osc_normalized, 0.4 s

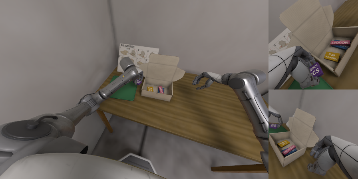R 675 -261 1002, 4 30 -95, 88 44 17, 26, tips 15 29 134, 25 71 136, 6 72 136, -11 73 131. L 674 153 933, 0 1 -100, -94 34 1, 39, tips 14 -22 134, 25 -77 135, 6 -77 136, -12 -77 131. Base. Head 17 47. Camera 132 22 1440, 65 20 -74, 29 -96 0

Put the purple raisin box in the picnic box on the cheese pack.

[0.000, 0.000, 0.000, 0.000, 0.000, 0.000, 0.50, 0.000, 0.000, 0.000, 0.000, 0.000, 0.000, 0.000, 0.000, 0.000, 0.000, 0.000, 0.000, 0.089, -0.331, 0.006, -0.002, 0.001, -0.459, 0.53, 0.000, 0.000, 0.000, 0.000, 0.000, 0.000, 0.000, 0.000, 0.000, 0.000, 0.000, 0.000, 0.000, 0.000, 0.000, 0.000, 0.000]
